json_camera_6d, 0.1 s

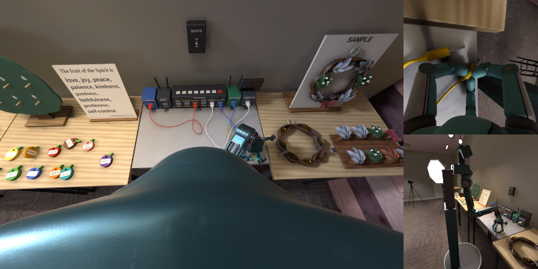R 281 131 726, 32 78 55, -48 63 -61, 11, tips 0 -16 136, 9 5 133, -13 8 136. Base. Head 1 64. Camera 717, 0 -44 -90
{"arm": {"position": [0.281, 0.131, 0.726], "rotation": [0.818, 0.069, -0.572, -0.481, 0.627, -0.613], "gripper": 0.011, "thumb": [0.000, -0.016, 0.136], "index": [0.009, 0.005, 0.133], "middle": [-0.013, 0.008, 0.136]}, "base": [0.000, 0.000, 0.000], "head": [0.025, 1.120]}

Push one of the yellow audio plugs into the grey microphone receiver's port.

{"arm": {"position": [0.282, 0.128, 0.720], "rotation": [0.817, 0.068, -0.573, -0.482, 0.627, -0.613], "gripper": 0.000, "thumb": [0.000, -0.010, 0.132], "index": [0.007, 0.004, 0.133], "middle": [-0.005, 0.002, 0.130]}, "base": [0.000, 0.000, 0.000], "head": [0.025, 1.120]}
